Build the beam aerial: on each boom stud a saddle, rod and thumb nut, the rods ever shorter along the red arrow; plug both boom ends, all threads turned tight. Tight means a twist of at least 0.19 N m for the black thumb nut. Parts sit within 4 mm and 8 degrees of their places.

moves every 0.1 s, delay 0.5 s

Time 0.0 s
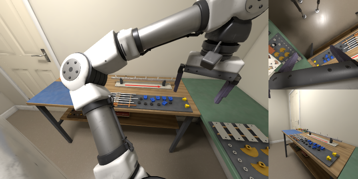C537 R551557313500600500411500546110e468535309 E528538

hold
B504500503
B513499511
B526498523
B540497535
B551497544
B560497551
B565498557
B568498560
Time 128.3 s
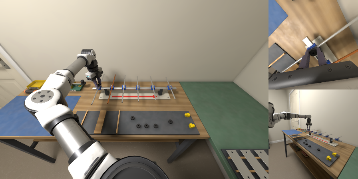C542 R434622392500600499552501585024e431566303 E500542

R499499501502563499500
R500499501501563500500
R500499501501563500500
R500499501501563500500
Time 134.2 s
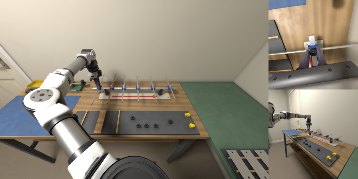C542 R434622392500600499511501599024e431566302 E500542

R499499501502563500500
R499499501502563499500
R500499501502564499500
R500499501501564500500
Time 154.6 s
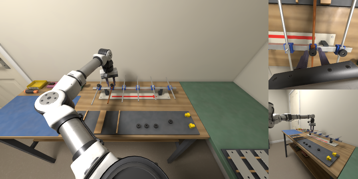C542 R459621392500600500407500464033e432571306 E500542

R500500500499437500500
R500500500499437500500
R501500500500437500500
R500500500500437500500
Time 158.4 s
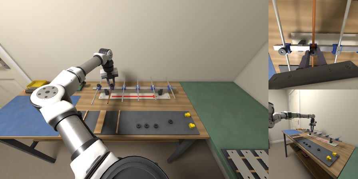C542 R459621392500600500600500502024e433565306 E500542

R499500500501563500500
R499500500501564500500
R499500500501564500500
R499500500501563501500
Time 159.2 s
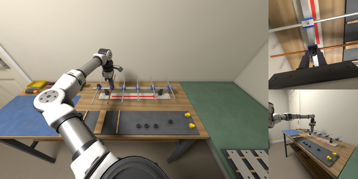C542 R459621392501600499482500402024e433570306 E500542

R499500500502559500510
R499500500501538500509
R499500500500516500500
hold
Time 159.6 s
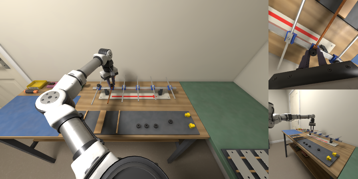C542 R459621392500600499419500441024e433571306 E500542

R500500500500496500500
R500500500500475500500
R500500500500453500500
R500500500500440500500
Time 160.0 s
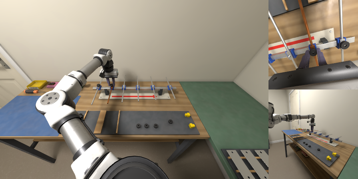C542 R459621392500600500400500504028e433572306 E500542

R501500500500437499500
R501500500500437499500
R500500500499437500500
R500500500499437500500
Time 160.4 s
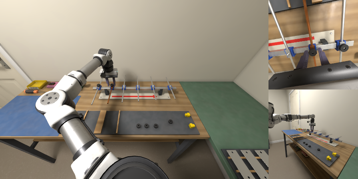C542 R459621392500600500401500484033e433572306 E500542

R500500500499436500500
R500500500500436499500e499499499
R500500500500437500500
R500500500499437500500
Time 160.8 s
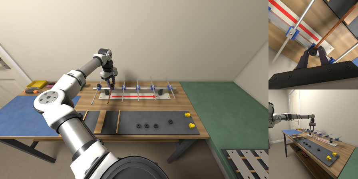C542 R459621392500600500449500414033e432570306 E500542

R500500500499437500500
R500500500500437500500
R500500500500437500500
R500499500500436499500
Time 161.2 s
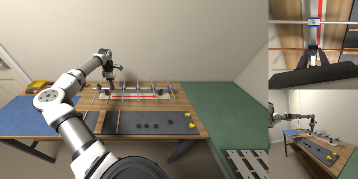C542 R459621392500600500534500406033e433569306 E500542

R500500500499436499500
R500500500499437500500
R500500501499437500500
R500500500499437500500e501496499
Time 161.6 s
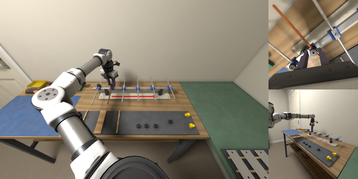C542 R459621392500600500594500466033e433567306 E500542

R500500500499437500500
R500500500500437500500
R500499500500437500500
R500500499499436500500
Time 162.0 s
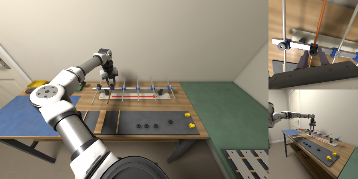C542 R459621392500600500580500560033e434563305 E500542

R500500500499440500483
R501500500500461500500
R500500500500484500500
R500500500
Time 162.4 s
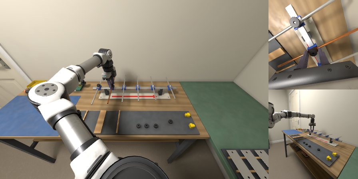C542 R459621392500600500515500599033e434562305 E500542

hold
hold
hold
hold
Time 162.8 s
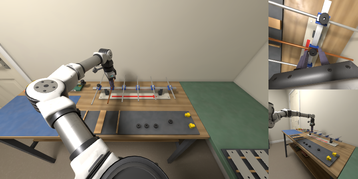C542 R459621392500600500450500586025e435558305 E500542

R500500500500525500500
R500500500500549500500
R500500500500562500500
R500500500501563500500
R500500500501564500500
R500500500501563500500
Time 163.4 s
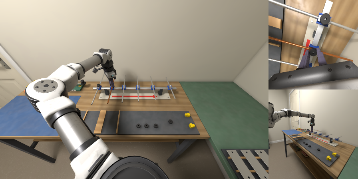C542 R459621392500600500451500587025e435558305 E500542

R500500500501563500500
R500500500501563500500
R500500500501564500500
R499500500501564499500
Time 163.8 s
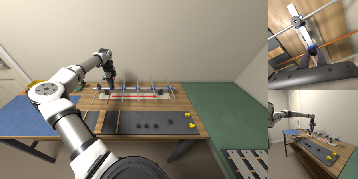C542 R459621392500600500533500594025e434561305 E500542

R499500500501563499500
R499500500501563499500
R499500500501563499500
R499500500501563500500
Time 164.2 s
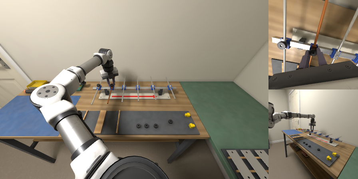C542 R459621392500600499594501535025e434564306 E500542

R499500500501563500500
R499500500501564500500
R499500500501564500500
R498500500501563500500
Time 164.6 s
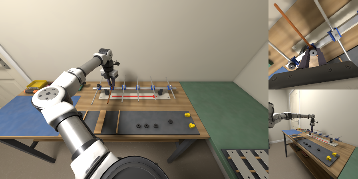C542 R459621392500600500580500440025e433567306 E500542

R498500500501563500500
R498500500501563500500
R499500500502563500500
R499500500502563500500
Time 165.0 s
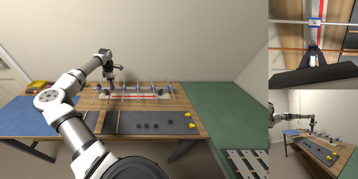C542 R459621392500600500515500401024e433569306 E500542

R499500500502563500500
R499500500501560500510
R499500500501539500509
R499500500501516500500
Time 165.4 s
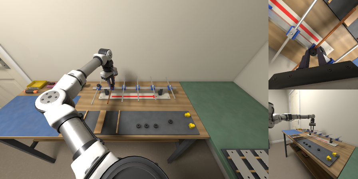C542 R459621392500600499426500433024e433571306 E500542

hold
hold
hold
R500500501500496500500
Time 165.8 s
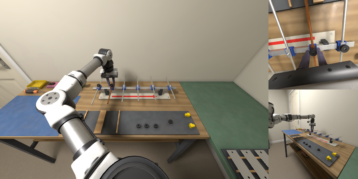C542 R459621392500600499400500499024e433572306 E500542

R500500501500476500500
R500500500500453500500
R500500500499440500500
R500500500499437499500
R500500500499437499500
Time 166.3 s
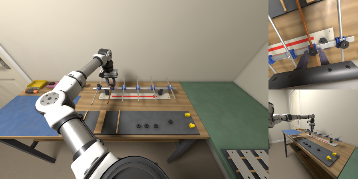C542 R459621392500600500400500505033e432572306 E500542

R500500499500436500500
R500500500500436500500
R500500500499437500500e500498499
R500500500499437499500
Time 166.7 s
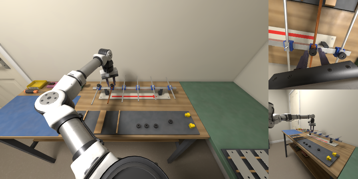C542 R459621392500600500411500454033e433571306 E500542

R500500500499437500500
R500500500500437500500
R500500500500437500500
R500500500499436500500
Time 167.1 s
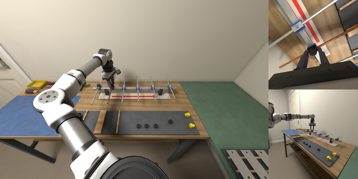C542 R459621392500600500491500400033e433569306 E500542

R500500500499436500500
R501500500500437500500e500498500
R500501500500437500500
R500500500499437499500
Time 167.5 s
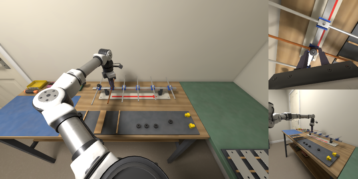C542 R459621392500600500562500422033e433568306 E500542

R500500500499437499500
R500500500500437500500
R500500500500436500500
R500500500499436500500
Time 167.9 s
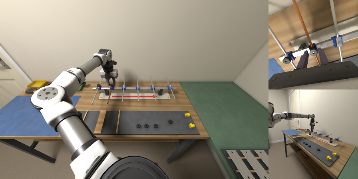C542 R459621392500600500600500499033e433566305 E500542

R500500500499437500500
R500500500499437500500
R501500500499441500482
R500499500500461500500
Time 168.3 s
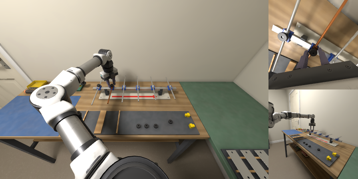C542 R459622392500600500565500576033e433564305 E500542

R500499501500484500500
hold
R500501500
hold
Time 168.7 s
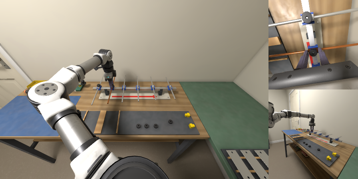C542 R459622392500600500482500598033e434561305 E500542

hold
hold
R500501500500524500500
R500501500501549500500
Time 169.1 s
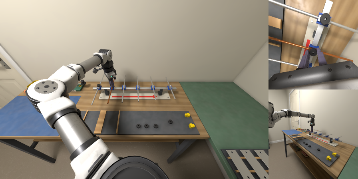C542 R459621392500600500450500586025e435559305 E500542

R500501500501562500500
R500501500501564500500
R500501500501564500500
R500501500501564500500
R500501500502564500500
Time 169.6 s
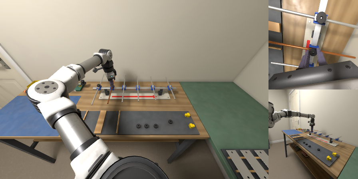C542 R459621392500600500468500595025e435560305 E500542

R500501500502564499500
R499501500501564499500
R499501500501563499500
R499501500501563499500
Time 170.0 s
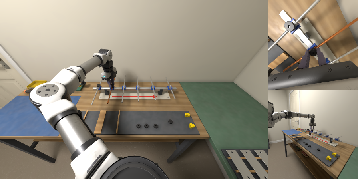C542 R459621392500600499553501585025e434563306 E500542

R499501500501564499500
R499501500501564500500
R499501500501563500500
R499501500501563500500
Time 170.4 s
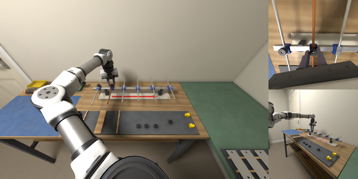C542 R459622392500600499599501513025e433566306 E500542

R499501500501563500500
R498501500501563500500
R498501500501563500500
R498501500501564500500
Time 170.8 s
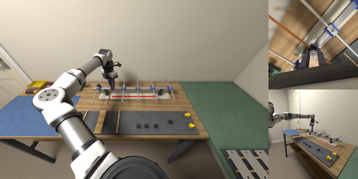C542 R459622392500600500565500424025e433568306 E500542

R499501500501564500500
R499501500502563500500
R499501500502563500500
R498501500502563500500
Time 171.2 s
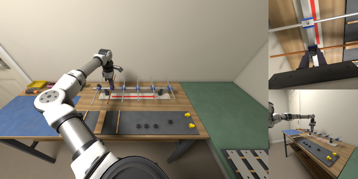C542 R459622392500600499494499400025e433570306 E500542

R499501500501559500510
R499501500501539500508
hold
R499500501501503500500
